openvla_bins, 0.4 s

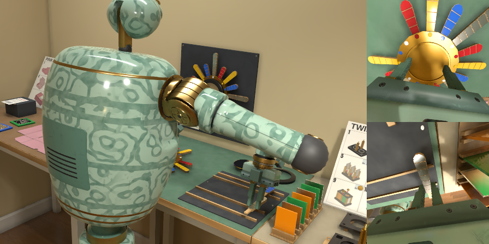R 221 255 1242, -20 97 11, 78 23 -58, 17. L -80 130 1633, -5 94 33, -85 13 -51, 80. Base. Camera 667, 5 -95 -31

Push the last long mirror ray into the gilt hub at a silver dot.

102 103 185 126 165 141 0 128 128 129 128 128 128 203 128 128 128
